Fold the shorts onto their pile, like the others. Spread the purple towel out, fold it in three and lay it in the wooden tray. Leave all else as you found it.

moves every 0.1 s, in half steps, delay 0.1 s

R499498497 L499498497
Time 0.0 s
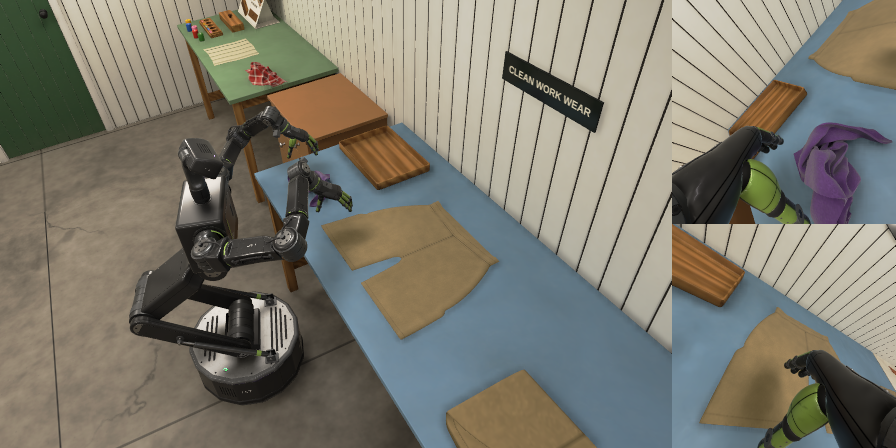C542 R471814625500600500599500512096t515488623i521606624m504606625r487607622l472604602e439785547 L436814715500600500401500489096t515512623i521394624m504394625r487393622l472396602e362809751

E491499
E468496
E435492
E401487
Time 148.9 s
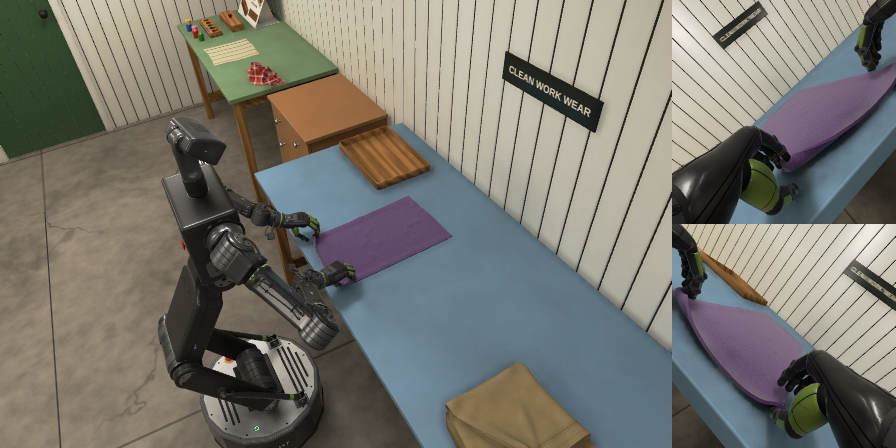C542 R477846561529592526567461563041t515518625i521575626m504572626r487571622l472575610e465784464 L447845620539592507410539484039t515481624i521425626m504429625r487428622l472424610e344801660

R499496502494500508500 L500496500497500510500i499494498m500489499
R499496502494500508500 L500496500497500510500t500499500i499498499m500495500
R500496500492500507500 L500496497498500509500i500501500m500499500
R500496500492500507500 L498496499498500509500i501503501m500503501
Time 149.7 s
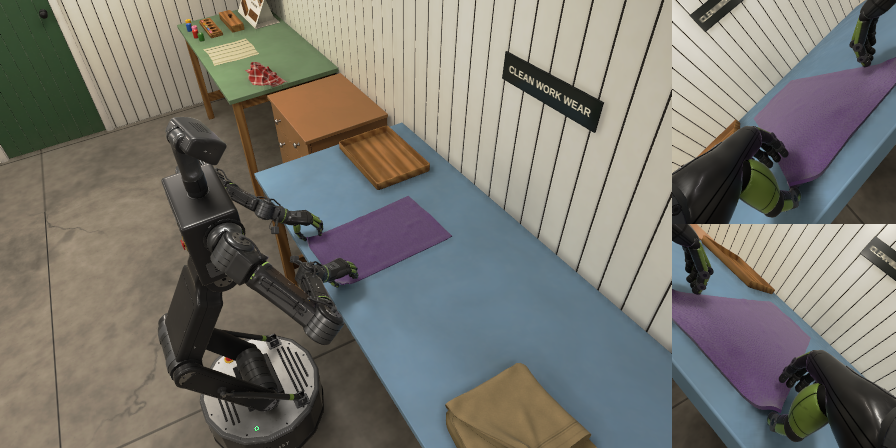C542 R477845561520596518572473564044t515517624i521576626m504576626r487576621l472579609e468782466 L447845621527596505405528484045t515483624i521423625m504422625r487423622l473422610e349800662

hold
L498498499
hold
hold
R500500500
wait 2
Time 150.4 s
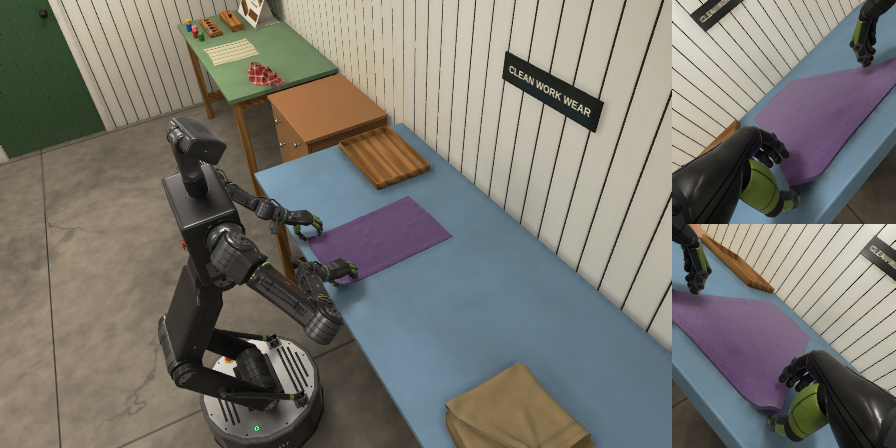C542 R477845562520596518572473564044t515517624i521576626m504576626r487576621l472579609e468782466 L447845621527596505405528484044t515483624i521424625m504423625r487423622l473422610e349800662

hold
R498490499496500505500 L498490499498498506500
R497482500491500508500 L500482497498498513500
R499476502489500512500 L502476497498500516500
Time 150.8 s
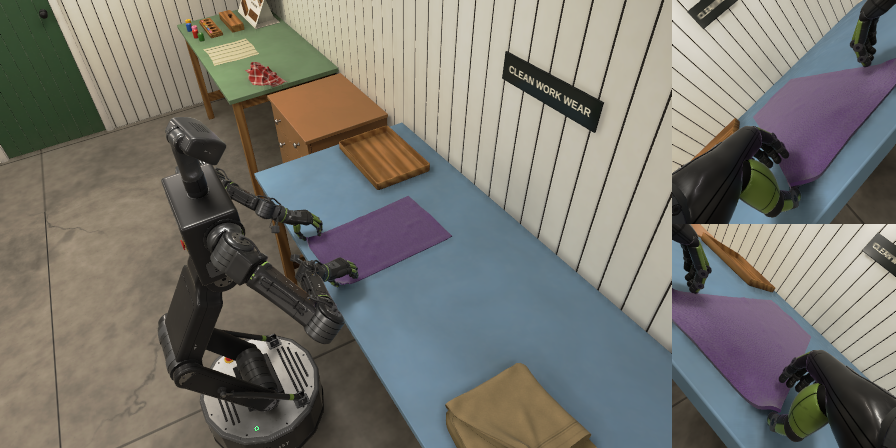C542 R477844561517597515572477565044t515517624i521576626m504576626r487576621l472579609e469781467 L446843620523597504404523483044t515483624i521424625m504423625r487423622l473422610e351800662

R499474502488500513500 L502476497497500518500
R499474502488500513500 L501474496497500518500
R496474502488498513500 L501474496497500518500e537490510
R497476500489500512500 L501476496495500516500e535488510
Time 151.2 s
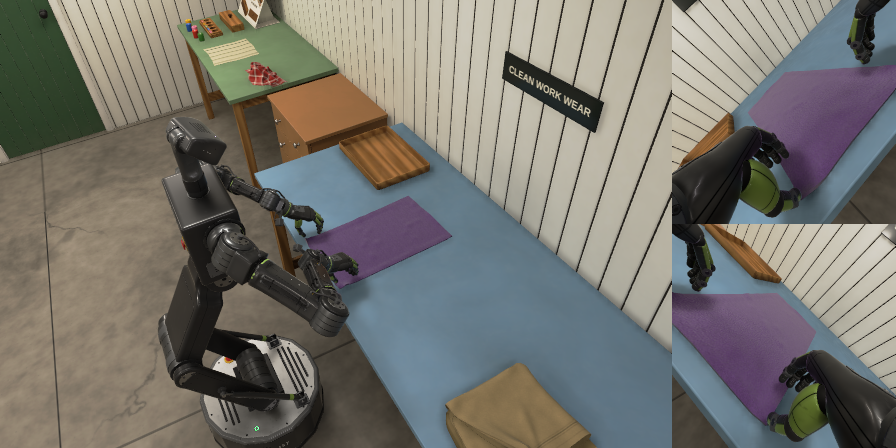C542 R476839562507600507574490567044t515517624i521576626m504576626r487576621l472579609e473776469 L446839620510599502402510483044t515483624i521424625m504423625r487423622l473422610e358798664

R497480500490500510500 L500478497497500515500
R497486500 L500486497
hold
R498498499500500500500
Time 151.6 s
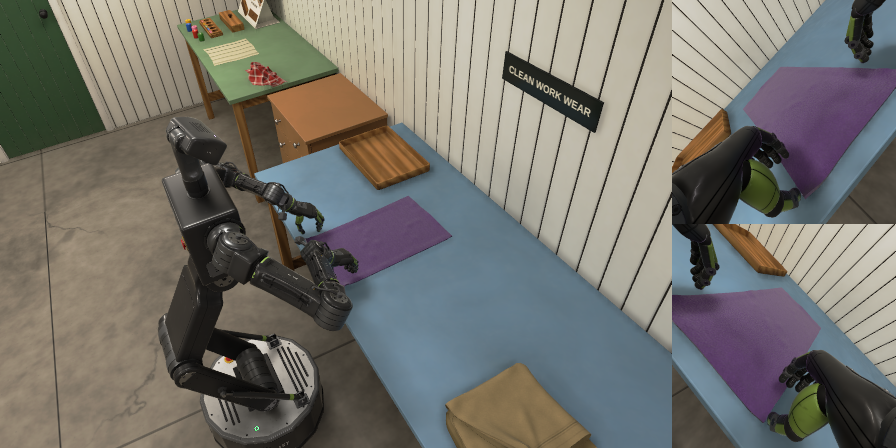C542 R476836562503600502574497567044t515517624i521576626m504576626r487576621l472579609e474774471 L446836619503600500402503483044t515483624i521424625m504423625r487423622l473422610e362797665

hold
hold
R498506499501498498500 L496506499
R498514499502496497500e500500497 L495514496501500496500
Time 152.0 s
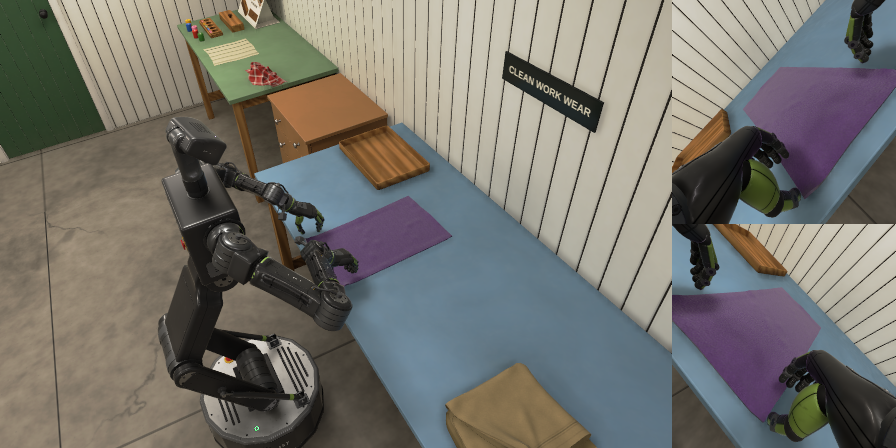C542 R476837562503600503574496567044t515517624i521576626m504576626r487576621l472579609e474774471 L446837619504600501402504483044t515483624i521424625m504423625r487423622l473422610e362797665

R498520496502496497500 L495520496
R498520496504496495500 L495522496502500494500
R498522496505494496500 L495522496502500494500
R495524496505494496500 L494522495501498496500
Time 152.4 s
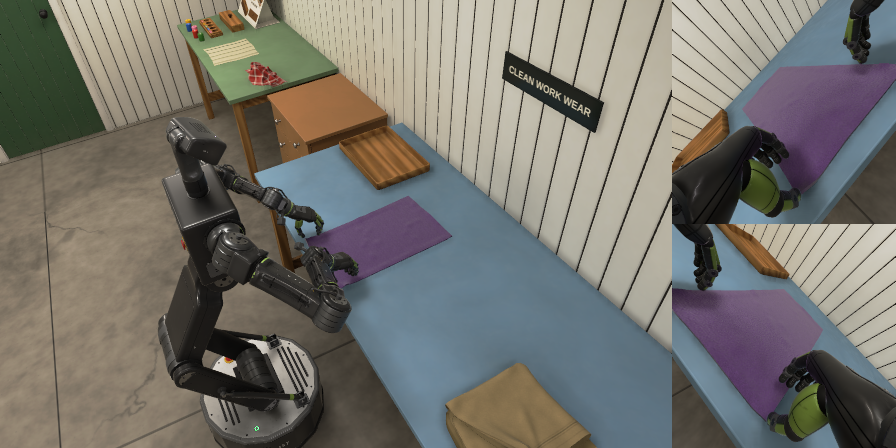C542 R476842561505600505571492570044t515517624i521576626m504576626r487576621l472579609e473776469 L446842618508600501402508483044t515483624i521424625m504423625r487423622l473422610e359799664

R495520496502494497500 L494520495501498496500
R497516498502496497500 L495516496501500496500
R500508497 L497510498
hold
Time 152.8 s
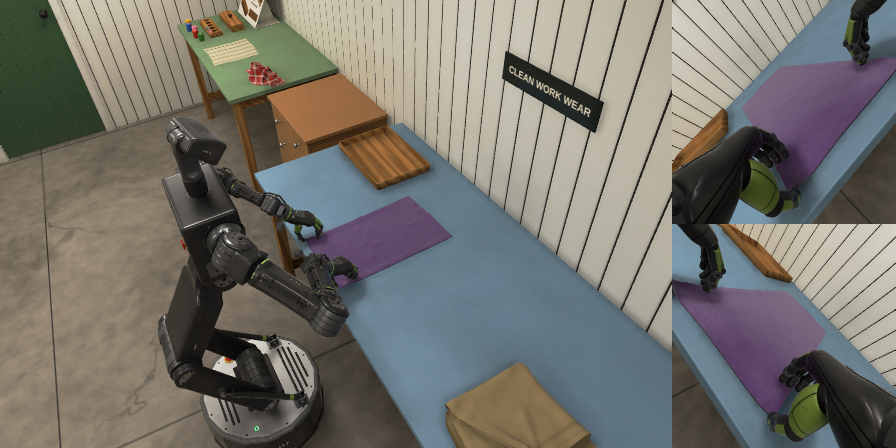C542 R476846561507599507569490572044t515517624i521576626m504576626r487576621l472579609e472777468 L445845618510599502402510482044t515483624i521424625m504423625r487423622l473422610e356801662

hold
hold
R497502500 L498502499
R499508502 L498506499
R499510502 L498510499
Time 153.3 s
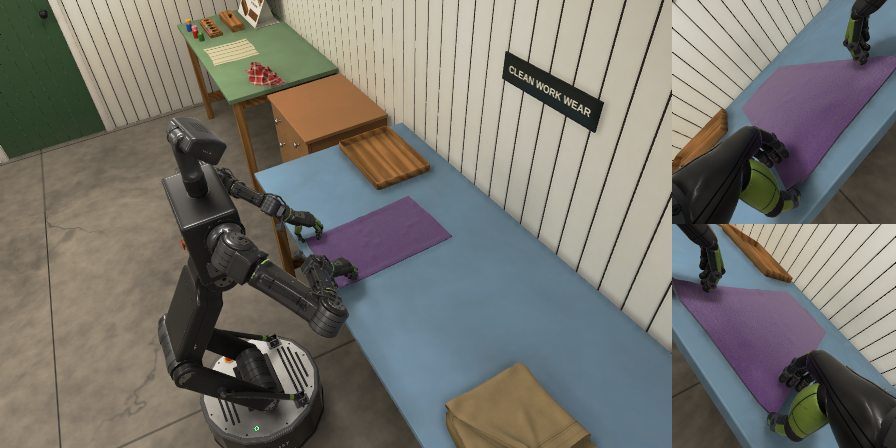C542 R476847561507599507569490572044t515517624i521576626m504576626r487576621l472579609e471778468 L445846618510599502402510482044t515483624i521424625m504423625r487423622l473422610e356801662

R498510499 L497510500
R498508499 L497508500
R498508499 L499508502
R498506499
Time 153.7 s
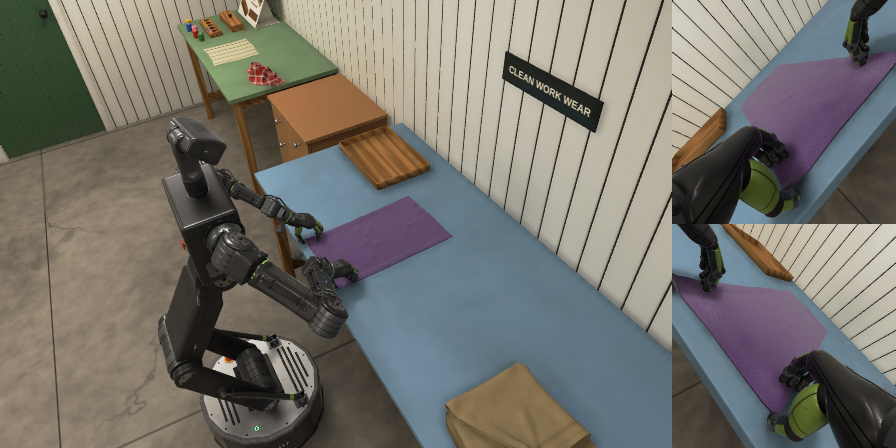C542 R476848561507599507569489572044t515517624i521576626m504576626r487576621l472579609e471779469 L445848617510599502402510482044t515483624i521424625m504423625r487423622l473422610e356801662

L499508502
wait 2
Rt500506500i500494500m500495500r500495500l500495500 Lt500496500i500504500m500505500r500505500l500503500
L499508502501500498500
Ri500493500m500495500r500495500l500495500 Li500504500m500505500r500506500l500503500
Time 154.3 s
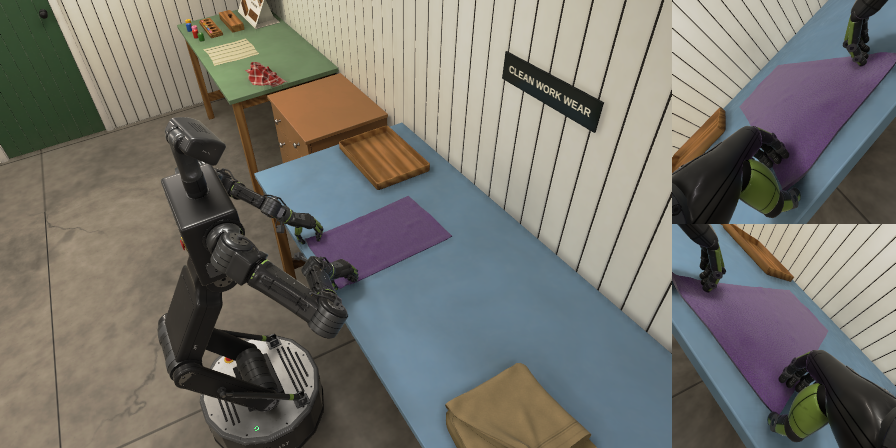C542 R476848561507600507569490572040t514518624i521573626m504574626r487574621l472576609e471779469 L445848617510600501402510482041t515482624i521426625m504426625r487426622l473423610e356801662

Rt501506500i500493500m500494500r500495500l500495500 Lt500496500i500504500m500505500r500506500l500503500
Ri500493500l500495500 Lt500496500i500504500m500505500r500506500l500504500
Rt501500500i500493500m500494500r500496500l500495500 Lt501500500i500504500m500505500r500506500l500504500
Ri500493500m500494500r500496500l500495500 Li500504500m500505500r500506500l500504500
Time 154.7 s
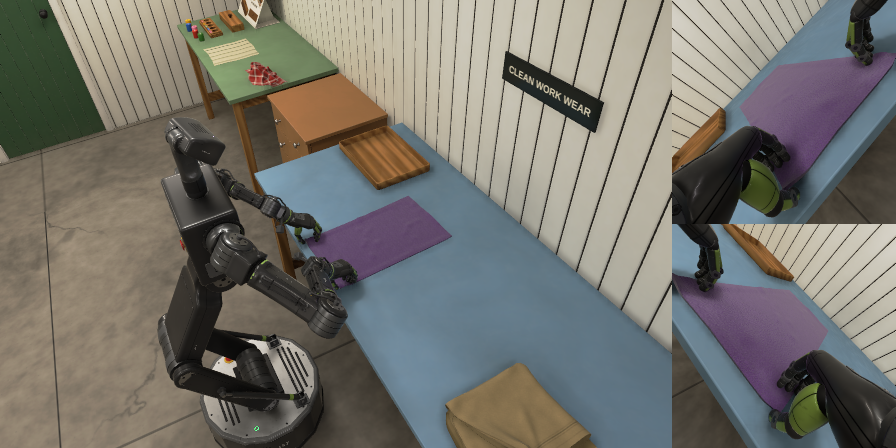C542 R476848561507599507569490572029t515522625i521564626m504567626r487568621l472569609e471779469 L445848617510600501402510482034t515481624i521431625m504432625r487434622l473428610e356801662

Ri500493500m500494500r500496500l500495500 Li500504500m500505500r500506500l500505500
Ri500492499m500494499r500496500l500495500 Li500504500m500505500r500506500l500505500
Ri500492499m500494499r500496500l500495500 Lt500499500i500504500m500506500r500506500l500505500
Ri500493499m500494500r500496500l500495500 Li500504500m500506500r500506500l500506500
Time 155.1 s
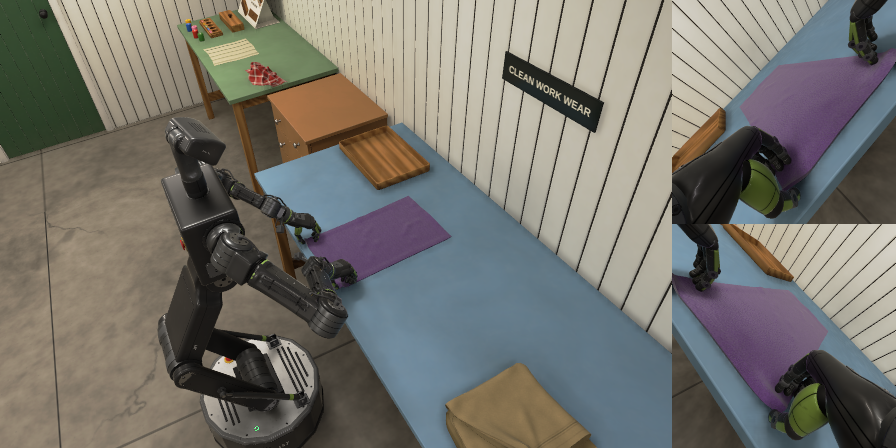C542 R476848561507599507569490572022t515521624i521555626m504560625r487563621l472563609e471779469 L445848617510599501402510482030t515482624i521436625m504438626r487441622l473434610e356801662

Ri500494499m500495500r500496500l500495500 Li500504500m500506499r500506500l500506500
Ri500494499m500495500r500495500l501495500 Li500504500m500506499r500506500l500506500
Rm500494500r500495500l501494500 Li500504500m500506499r500506499l500506500
Rm500495500r500495500l500495500 Li500505500m500505500r500505499l500506500
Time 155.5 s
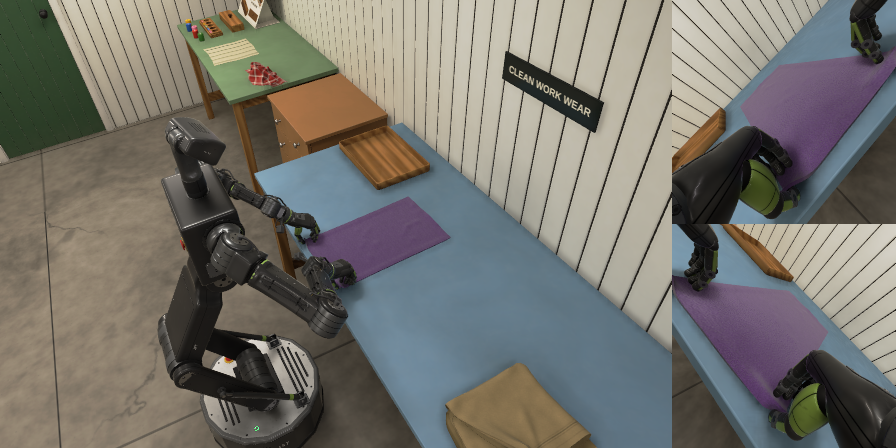C542 R476848561507599507569490572015t515521624i521549625m504554626r487557621l472557609e471779469 L445848617510599502402510482024t515482624i521441625m504445625r487449622l472441610e356801662

Rm500494499r500495500l500495500 Li500505500m500505500l500506500
Rt501510499i499498500m500498499r500492500l500495500 Li500505500m500505500l500506499
Rt502522495i499492497m500496497 Li500506500m501505500l500505499
Rt503533490i498486493m501493496 Li500506499
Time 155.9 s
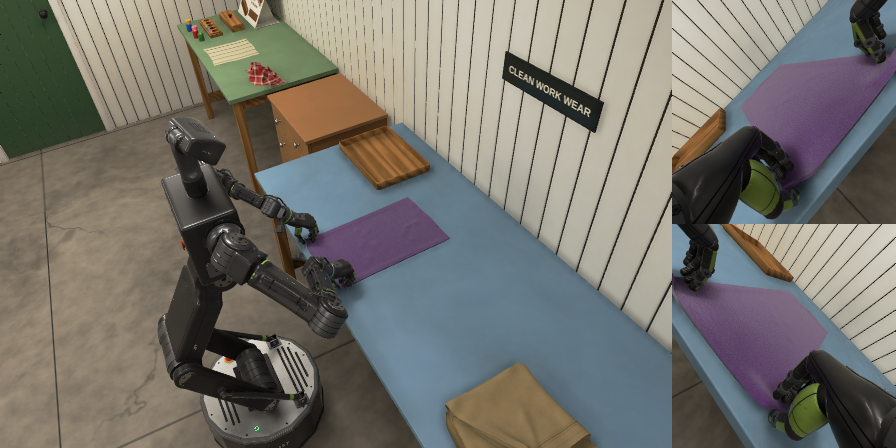C542 R476848561507599507569490572008t515525624i521547624m504549625r487549622l472550610e471779469 L445848617510599502402510482018t515482624i521446626m503451625r487453621l472449609e356802662

Rt503531488i498485492m501491496 Li500506498
Rt503529489 Lt501482498i499506497m500503498
Rm500493498 Lt502471494i498510496m500506497
Rt503528488 Lt503463489i498513494m501508496
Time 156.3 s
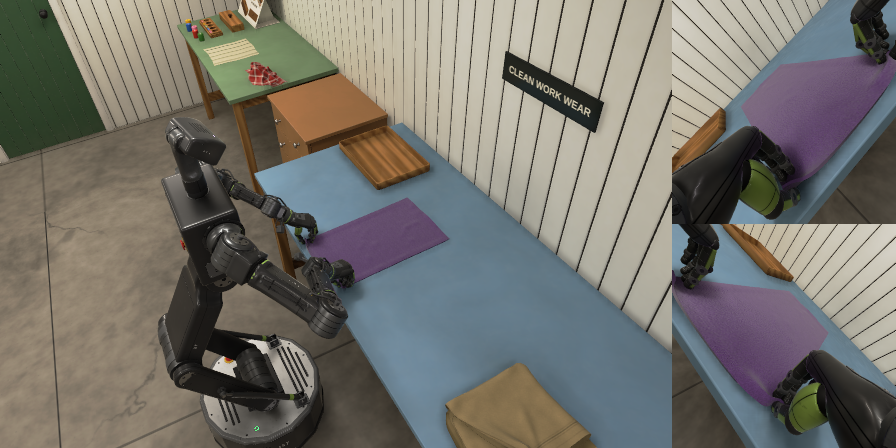C542 R476849561507599507569489572000t516532623i521547625m506546624r487547621l472549609e471779469 L445848617510599502402510482005t516475624i521454623m504454625r487453621l472451609e356802662

Rm499493497 Lt502471489i499514494m501507496
Rt503529488 Li499514493
Lt502472489
Lt503471489i499514493
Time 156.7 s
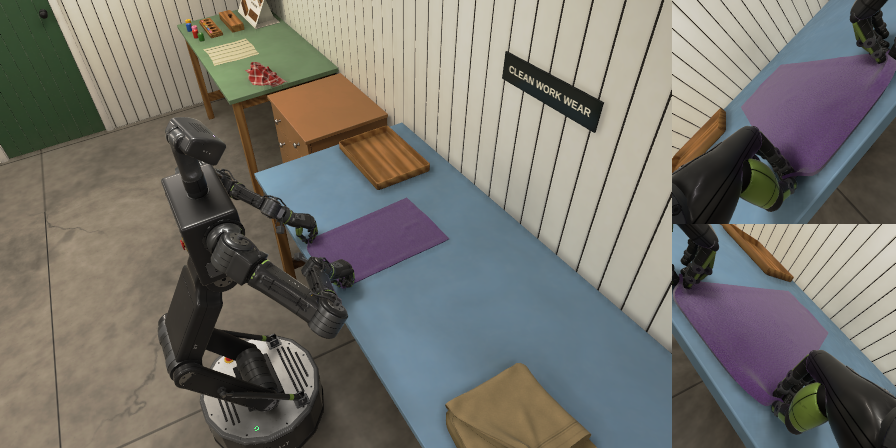C542 R476849561507599508569489572000t516532623i521548625m503544624r487547621l472549609e471779469 L445848617511599502402511482000t516469623i520455624m506455624r487453621l472451609e356802661

hold
hold
hold
hold
Lt502471488
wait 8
R503488500 L500490503
R504474501499500502500 L504476505500500503500
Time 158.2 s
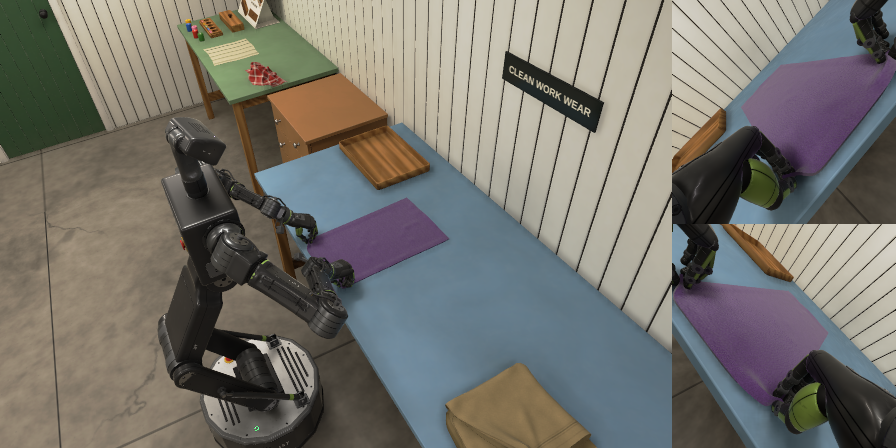C542 R476848561507599507569490572000t516533623i521548625m503544624r487547621l472549609e471779469 L445847618510599502402510482000t516468623i521455624m506454625r487453621l472451609e356802662

R508464503499500502500t503529488 L507466508
R509460502499500502500 L508460506499500502500
R509460504497500500500e514474505 L511458508499500502500
R511458505497500500500 L513458509499500502500
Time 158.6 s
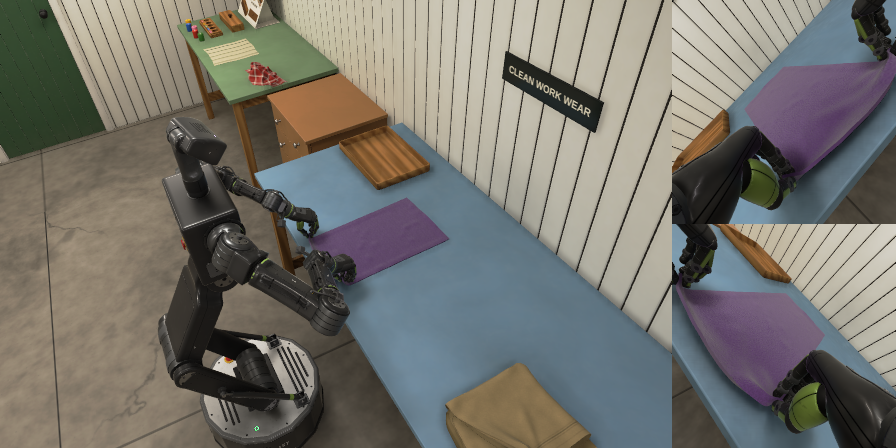C542 R478840562506600506569491572000t516533624i521548625m503544624r487547621l472549609e473774468 L447840619509600501402509482000t516467623i521455624m506454625r487453621l472451609e359799664

R514460508498500503500 L516460512500500503500e527482515
R518462509498500503500 L519462511499500504500
R523460512498502503500 L523460512499500504500
R528460516496502502500 L527460515499500504500
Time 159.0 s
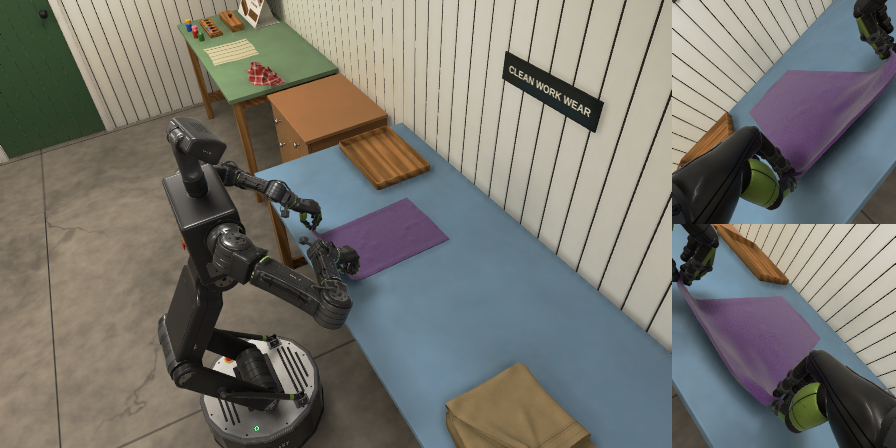C542 R482832564504600504570494572000t516533624i521548625m503544624r487547621l472549609e476769470 L451832622506600501402506482000t516467623i521455624m506454625r487453621l472451609e365796666

R533462516495502504500 L533462519499498504500
R539464518495502504500 L537464520498498506500
R542468521495502504500 L541466522498498506500
R542472524496500505500e516478529 L542470524499498504500
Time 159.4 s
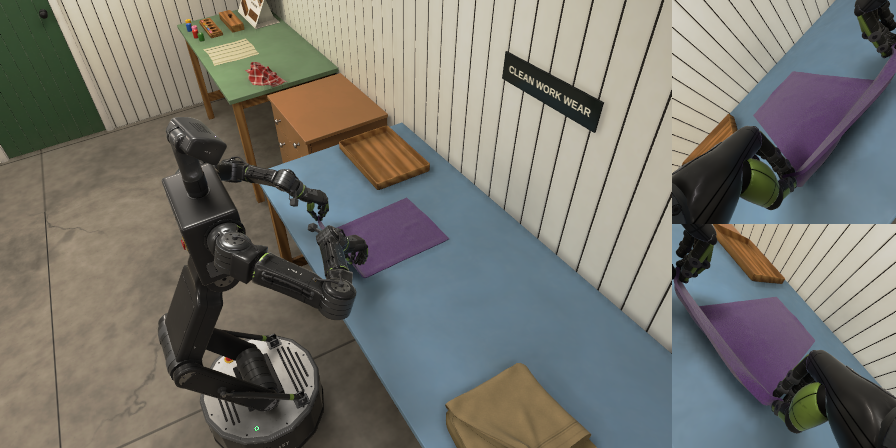C542 R490825568501600501571499571000t516533624i521548625m503544624r487547621l472549609e479765475 L459824626501600500402501482000t516467623i521455624m506454625r487453621l472451609e373793667

R544476525496500505500e516476532 L545476526499498504500
R547482524495502504500 L545484526500498507500
R548486525494502505500 L548488525498498509500
R550488527494502505500 L550488527498498509500
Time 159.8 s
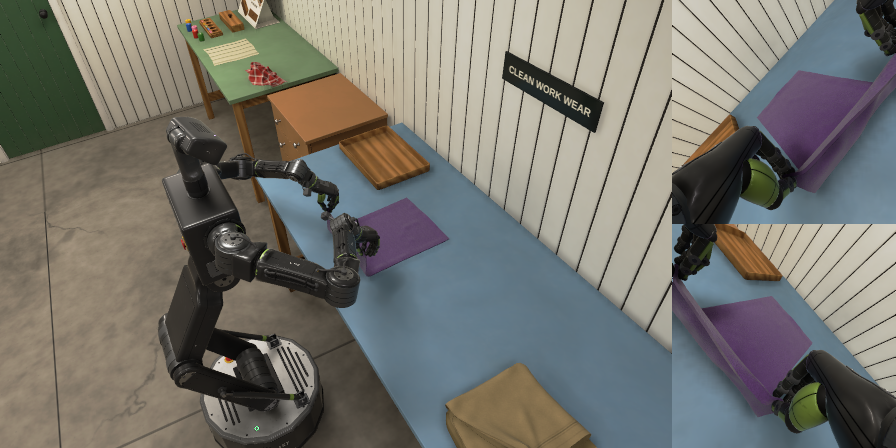C542 R501821573497600497571504570000t516533624i521548625m503544624r487547621l472549609e482761482 L470821632496600499402496480000t516467623i521455624m506453625r487453621l472451609e383790666

R549492528494502505500 L550490527500498507500
R547496527495502504500 L547496527498498506500
R545504526495502504500 L545504526498498506500
R545512523496502505500 L544512525498498506500
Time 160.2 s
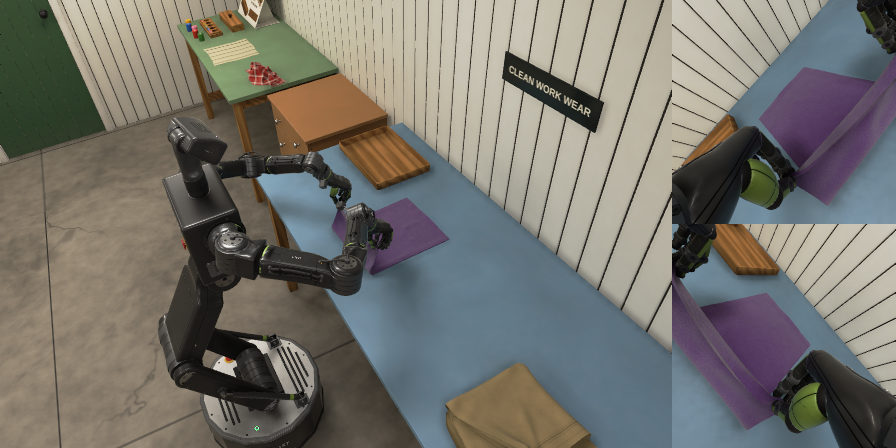C542 R511821579493599493572510569000t516533624i521548625m503544624r487547621l472549609e485760491 L480821637490599497403490479000t516467623i521455624m506453625r487453621l472451609e392788663

R543520522496502505500e506504546 L542520524500498507500
R541526522495502504500 L539526521500498507500
R537528520495502504500 L537528520499498504500
R533530519495502504500 L533530519499500504500
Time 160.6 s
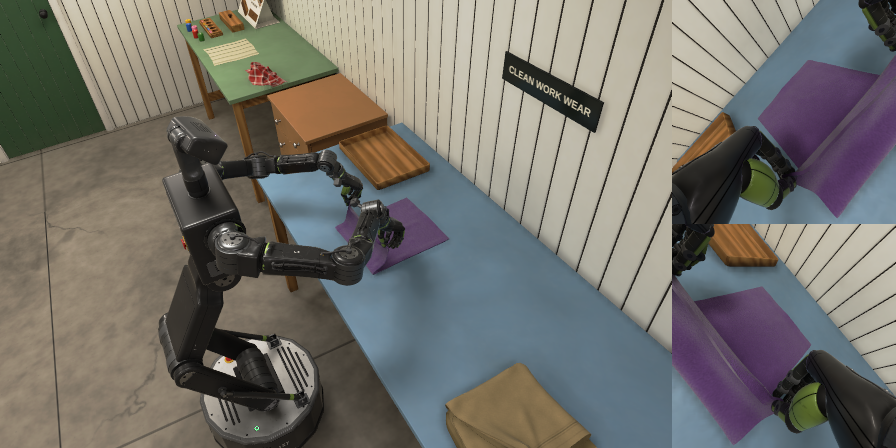C542 R521826584488599489572516568000t516533624i521548625m503544624r487547621l472549609e486761501 L490826642485599496404484478000t516467623i521455624m506453625r487453621l472451609e400787659

R530530517495500504500 L530528517499500504500
R527530515496500502500 L528528516499500504500
R525530513498500503500 L524530515499500504500
R522530511498500503500 L521530513499500504500
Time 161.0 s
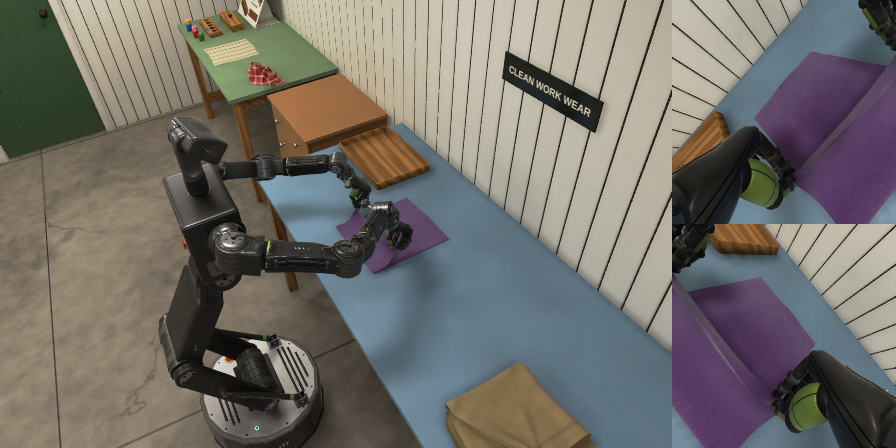C542 R527834587485598486571520567000t516533624i521548625m503544624r487547621l472549609e485765510 L496833646480598495404480479000t516467623i521455624m506453625r487453621l472451609e406786654

R520530510498500503500 L519530511500498503500
R517530510496500502500 L517530510500498503500
R514528508 L514530508500500503500
R511524505499500502500 L512526507500500503500
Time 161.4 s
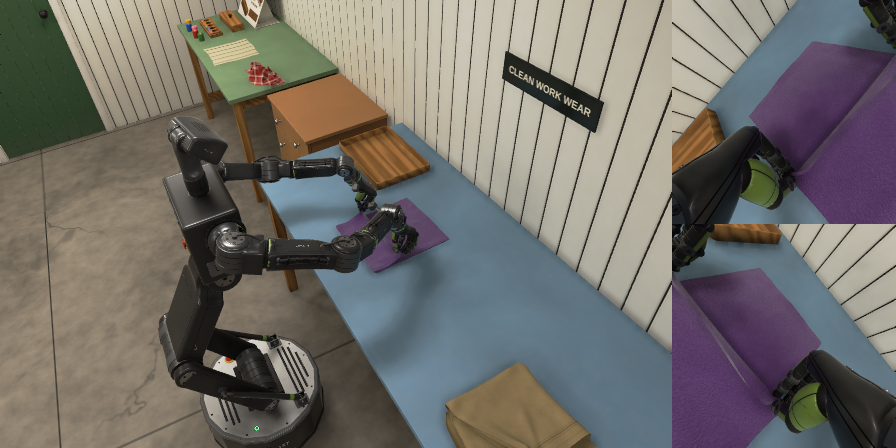C542 R531840590483597484571524566000t516533624i521548625m503544624r487547621l472549609e483769519 L500840648478597494405477478000t516467623i521454624m506453625r487453621l472451609e411786650

R506514502 L505514504
R500504500
hold
hold
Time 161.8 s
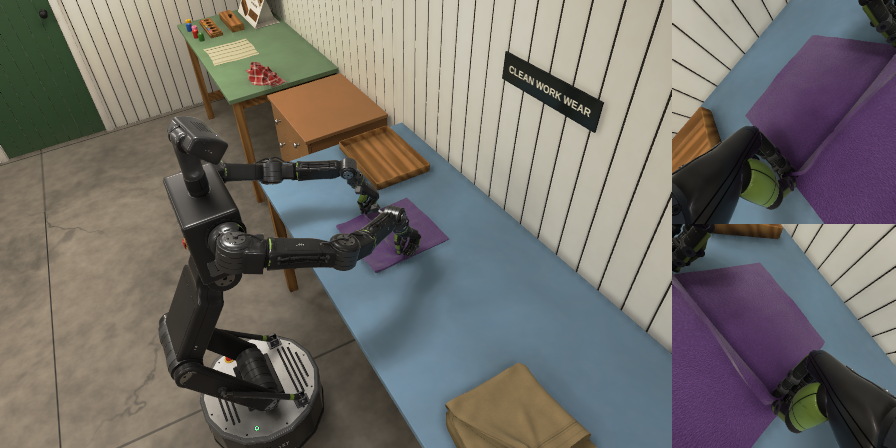C542 R532843590482597484571524566000t516533624i521548625m503544624r487547621l472549609e482770521 L501842648477597495405476478000t516467623i521454624m506453625r487453621l472451609e412785648

hold
hold
R497496498
hold
hold
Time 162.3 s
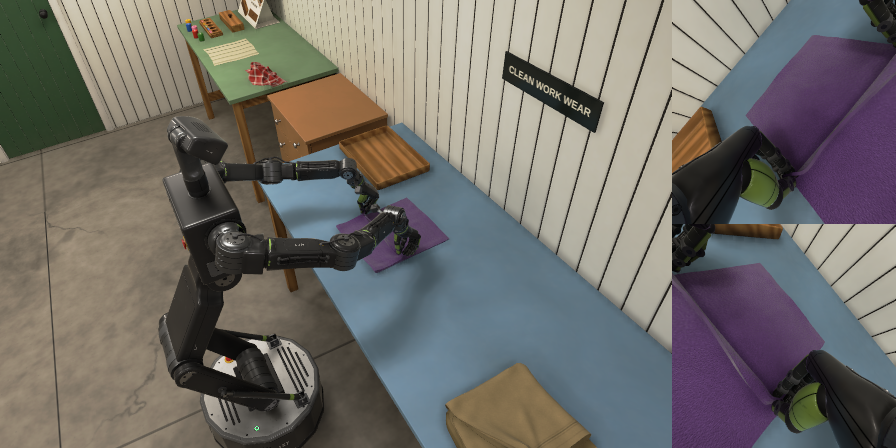C542 R532843590482597484571524566000t516533624i521548625m503544624r487547621l472549609e482770521 L501842648477597495405476478000t516467623i521454624m506453625r487453621l472451609e412786648

hold
R498498499501500498500t502525490i498486494m501498498r500503501l499503500 Lt502476490i499511494m499507495r500498501l500498501
R498498499502500497500t501510496i499502499m500510501r500508500l497511501 L497498500500500497500t500491496i500496500m498493499r500492501l498489502
R497500498504500495500t500492500i500517502m500523502r498527502l498521501 L497500500502500494500t499508501i501480502m499476502r500476501l499478501
R497500498504500495500t500485501i500525500m500523501r499526501l501521500 L498502499502500494500t499516501i502471502m499477501r499475500l501477500
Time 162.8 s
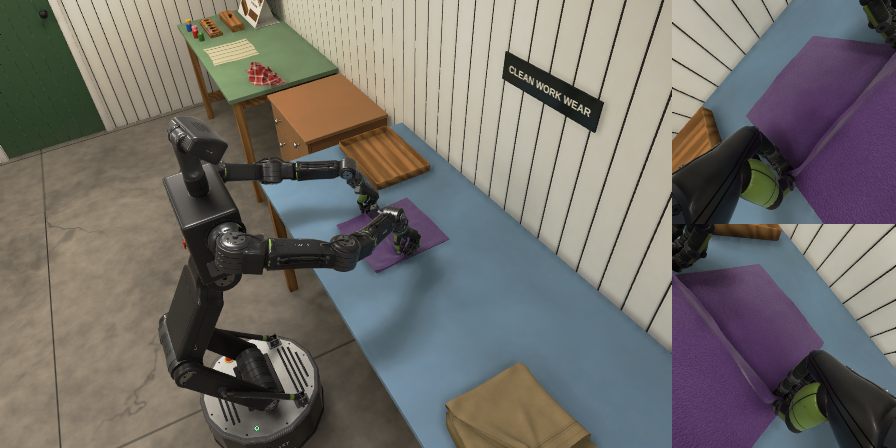C542 R532843590484598485571522567005t516534623i521554626m503555625r486558623l470560610e482770519 L501843649479598495405478478005t516465622i520447625m505443626r487443622l470440611e411786649

R496500499504500495500t499482502i500523499m501515500r501516499l502514499 L497502498500502493500t499518502i501477500m499485499r500483500l501487499
R496500499506500495500t499490501i500512499m501511500r502506498l501508499 L497500498500502493500t500510501i500489499m499492499r501492499l502492499
R497502498506500495500t500497500l501505499 L497500498503500492500t500503500
R497502498504500495500 L498500499503500492500
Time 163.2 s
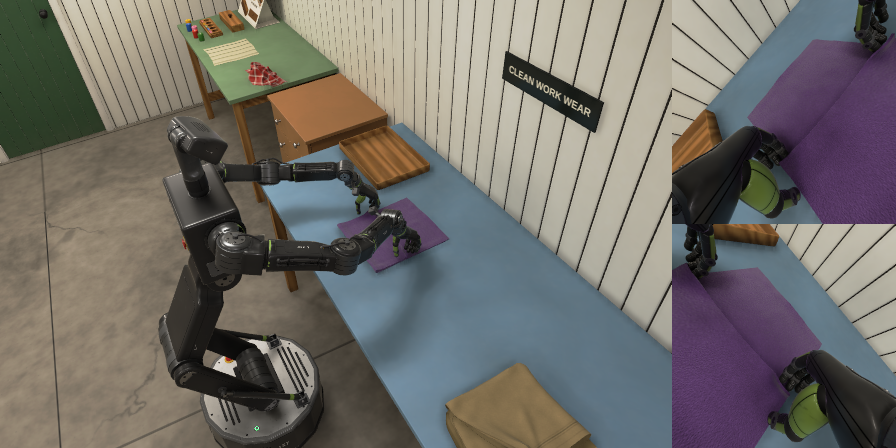C542 R532844590488599489572517567042t515518624i521576625m504574625r488575621l472576609e482771516 L502843648484599496404484478042t515482624i521425625m504426626r488425622l473424610e409788650

R497502498504500495500l501502500 L496502499502500494500m500499500
R497500498506500495500e503500492 L498502499500500493500
R497500498 L498500499500500493500e495500506
R498498499504500495500 L497500498501500496500
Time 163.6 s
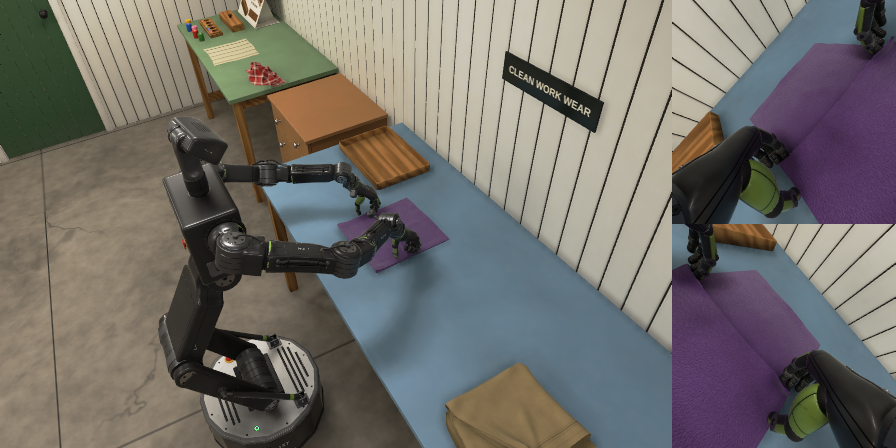C542 R532844590491599492573512568042t515518624i521576625m504575625r488576621l473578609e483771514 L502844648489599497403488478042t515482624i521425625m504425626r488424621l473423609e406789651

L497498500
hold
hold
hold
R499498502506500495500 L500498500502500491500
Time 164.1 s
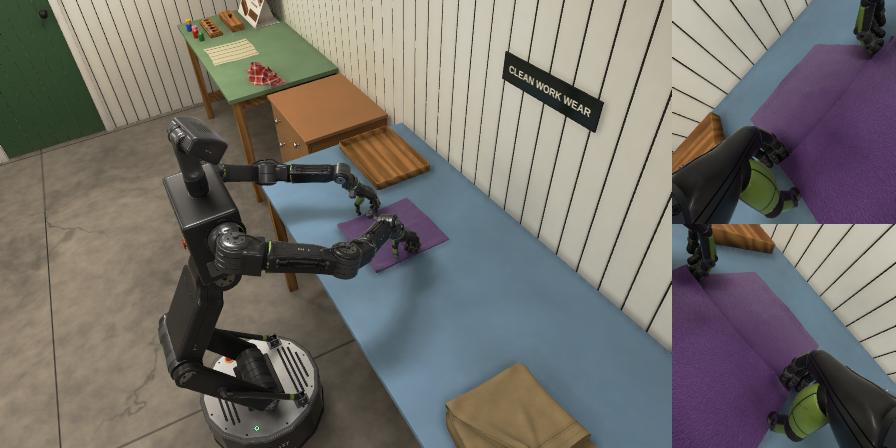C542 R533844590493599493573510568042t515518624i521576625m504575625r488576621l473578609e483771513 L502844649490599497403489478042t515482624i521425625m504425626r488424621l473423609e406789652

R502500501511500488500 L503500500505500484500
R503502500515500483500 L502502501507500478500
R505500504517500483500 L504500501505500476500
R508500506515500486500 L509500504504500481500
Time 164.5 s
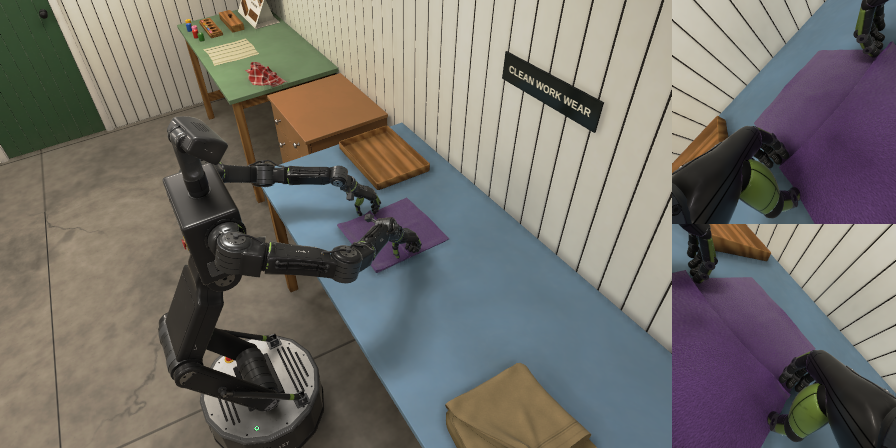C542 R534845591502600501573498568042t515518624i521576625m504575625r488576621l473578609e482773508 L503845649502600500403502478042t515482624i521425625m504425626r488424621l473423609e401793653

R511498508510500490500 L514498508503500485500
R517498510506500492500 L517500510
R521498513 L521500513501500496500
R525498513501500498500 L527496515502500497500
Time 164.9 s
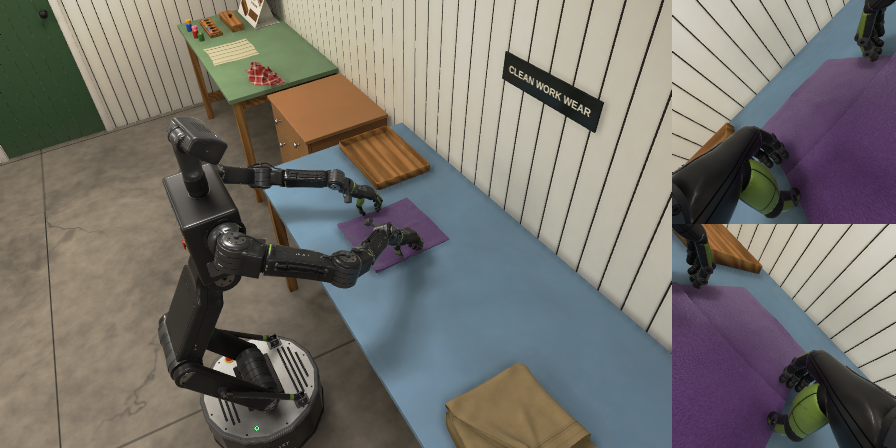C542 R538845593509599508573489568042t515518624i521576625m504575625r488576621l473578609e482775510 L507845651511599502403511478042t515482624i521425625m504425626r488424621l473423609e402793652

R527496515502500497500 L527496515502500497500
R525496513 L525496513
R523496512502500497500 L522496514501500496500
R520492510 L519492511
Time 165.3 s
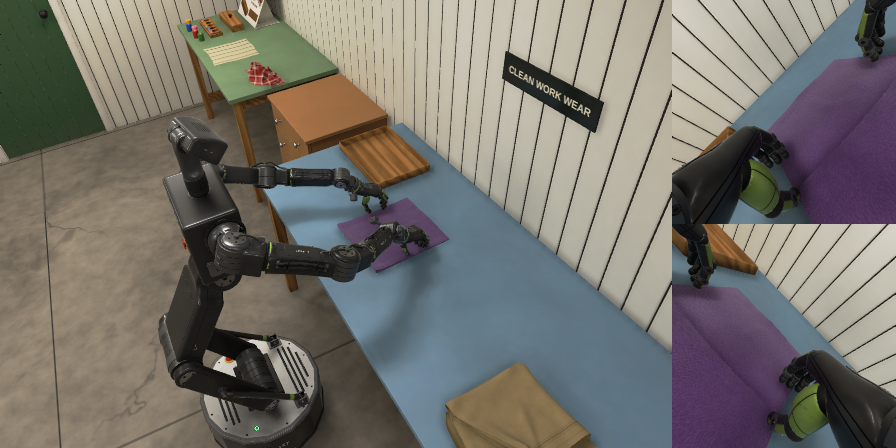C542 R544845596510599509572487568042t515518624i521576625m504575625r488576621l473578609e481775517 L513845654513599503403513478042t515482624i521425625m504425626r488424621l473423609e407791649

R516488509 L517488510
R516482509502500497500 L516482509501500496500
R513478509 L514478508
R511476505 L512476507
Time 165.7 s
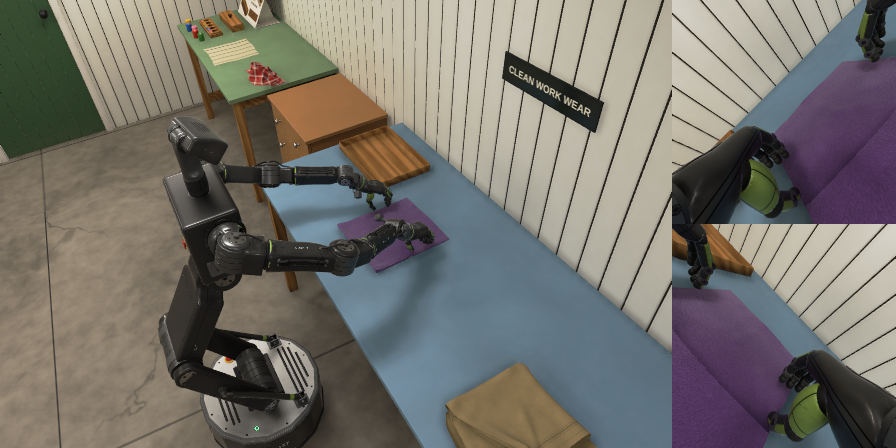C542 R548843599511599510572485568042t515518624i521576625m504575625r488576621l473578609e480775521 L518843657515599503404516478042t515482624i521425625m504425626r488424621l473423609e411788648

R509474504501500498500 L511476505501500498500
R508476503 L509476504
R506478502501500498500 L506478502501500498500
R502486501501500498500 L502486501
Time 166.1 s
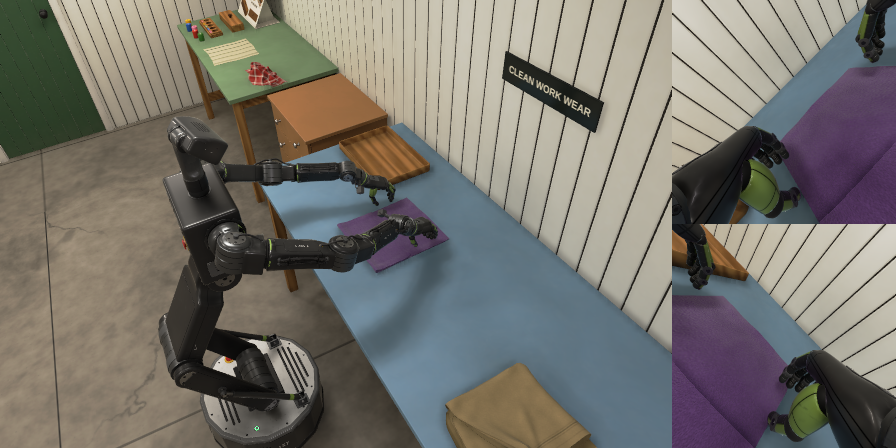C542 R551838600512599511572484568042t515518624i521576625m504575625r488576621l473578609e480773523 L521838658516599504404517478042t515482624i521425625m504425626r488424621l473423609e413786647

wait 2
L497496498
hold
R494496498
hold
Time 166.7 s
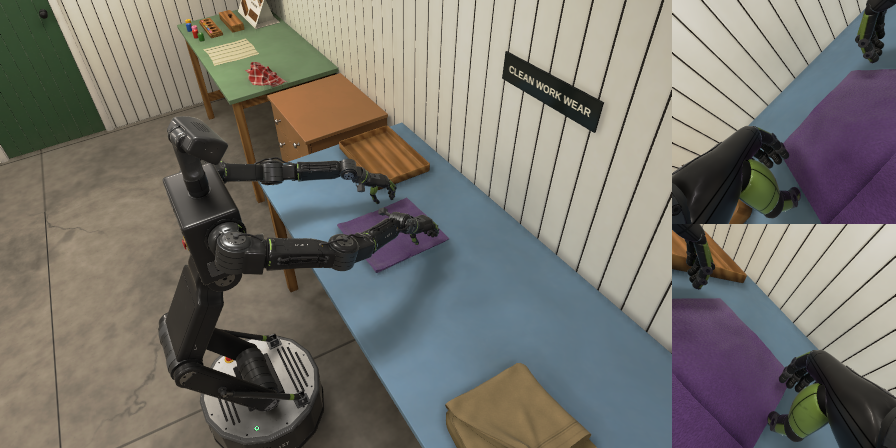C542 R552838600513599511572483568042t515518624i521576625m504575625r488576621l473578609e480773523 L521837659517599504404517478042t515482624i521425625m504425626r488424621l473423609e413786647

L495496496
hold
hold
hold
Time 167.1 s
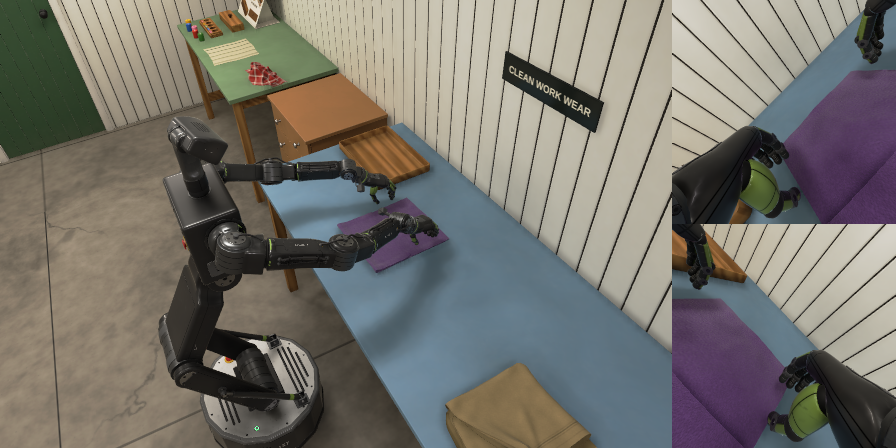C542 R552838600513599511572483568042t515518624i521576625m504575625r488576621l473578609e480773523 L521837658517599504404517478042t515482624i521425625m504425626r488424621l473423609e413786648

B502500500
B510500500
B521501500
B531501500
B539501501
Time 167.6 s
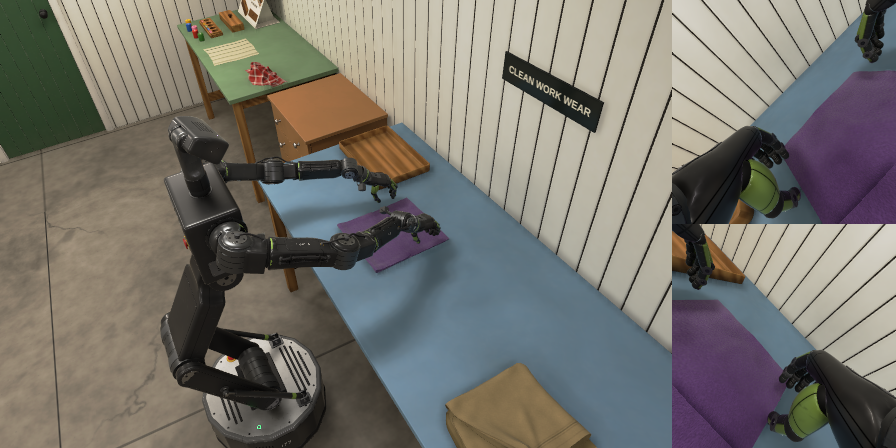C542 R556837603513598512572483567042t515518624i521576625m504575625r488576621l473578609e487773527 L525837661517598504404517478042t515482624i521425625m504425626r488424621l473423609e420786651

B544501501
B546501501
B544501500
B539501500
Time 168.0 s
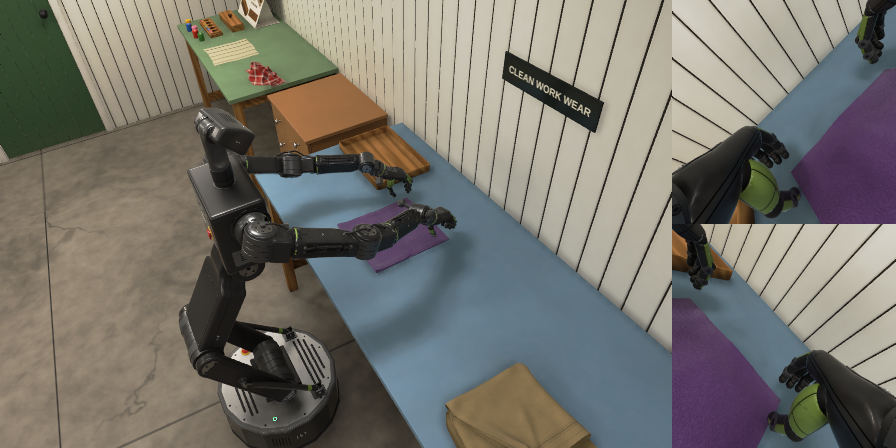C542 R574838613512599511572483568042t515518624i521576625m504575625r488576621l473578609e504773536 L543838670516599504404517478042t515482624i521425625m504425626r488424621l473423609e436786660

B533501500
B524501501
B514500501
hold
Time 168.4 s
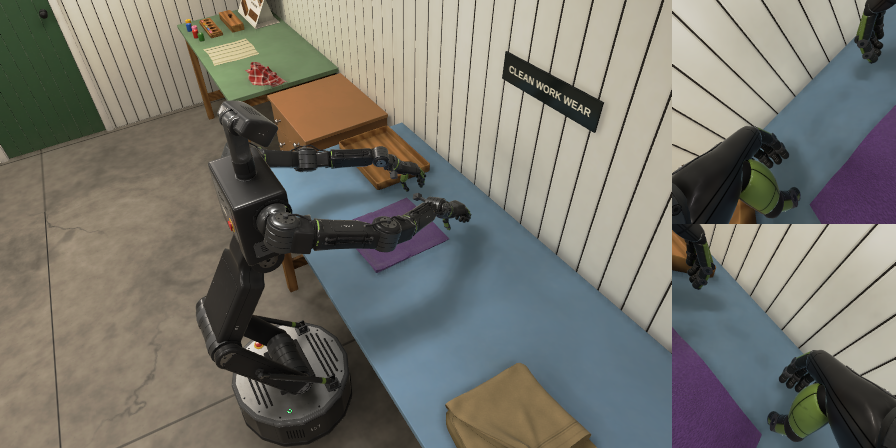C542 R585838619512599511572483568042t515518624i521576625m504575625r488576621l473578609e515773541 L554838677516599504404517478042t515482624i521425625m504425626r488424621l473423609e445786666

hold
hold
hold
hold
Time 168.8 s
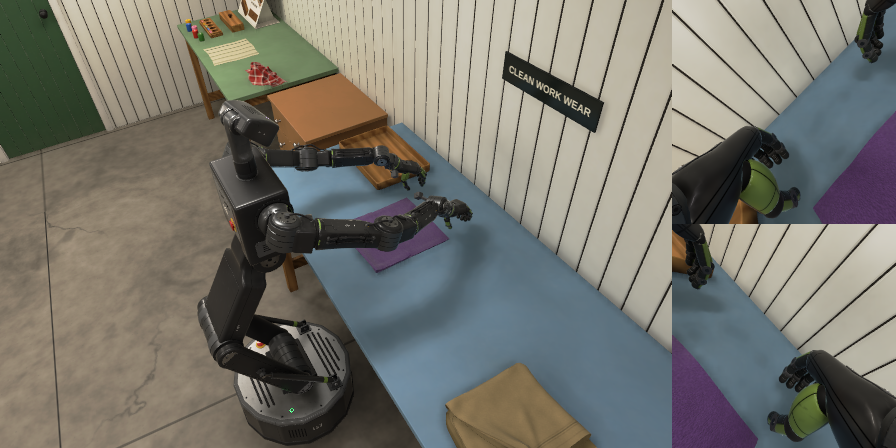C542 R585837618513599511571483568042t515518624i521576625m504575625r488576621l473578609e514773541 L553837676517598504404517478042t515482624i521425625m504425626r488424621l473423609e446786665

hold
hold
hold
hold
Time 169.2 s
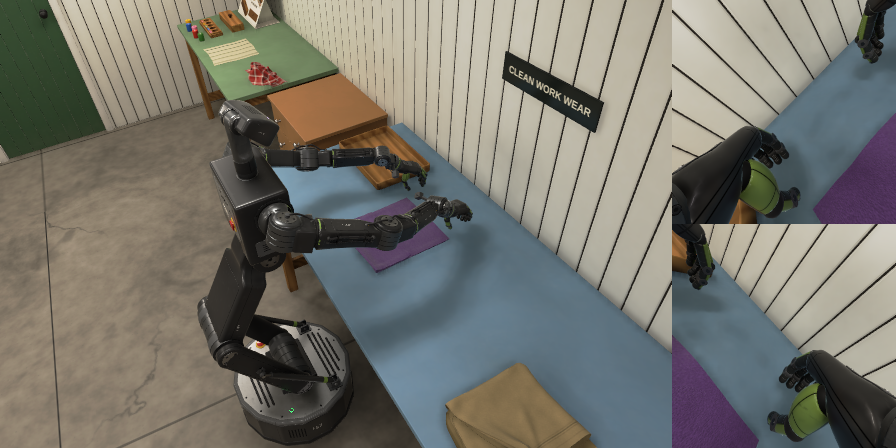C542 R585838619512599511572483568042t515518624i521576625m504575625r488576621l473578609e514773541 L554837677517599504404517478042t515482624i521425625m504425626r488424621l473423609e446786665

hold
R484498491498506503500 L487498490499494504500
R473500485495510506500 L479500485497490508500
R470500480493514510500 L473502480497488510500
